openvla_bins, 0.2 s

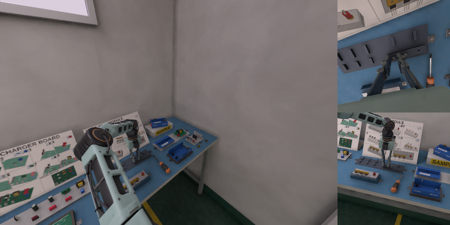R -237 329 891, 0 91 42, 74 -28 61, 21. Base. Camera 1568, 0 -91 -42

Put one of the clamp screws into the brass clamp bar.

128 128 128 128 128 128 14 128 128 128
